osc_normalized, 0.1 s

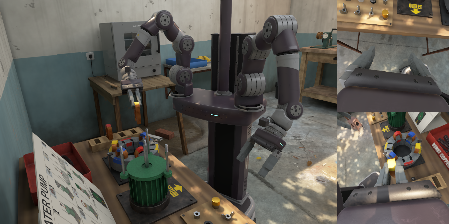R 396 -185 202, 39 63 -67, 85 -52 1, 18. L 379 333 77, 59 -29 -75, -46 -89 -2, 94. Base. Camera 1074 573 532, -72 -61 -35, -63 77 -5

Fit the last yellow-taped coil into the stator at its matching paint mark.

[0.065, 0.132, 0.000, 0.001, -0.001, -0.073, 1.00, 0.000, 0.000, 0.000, 0.000, 0.000, 0.000, -1.00, 0.000, 0.000, 0.000]
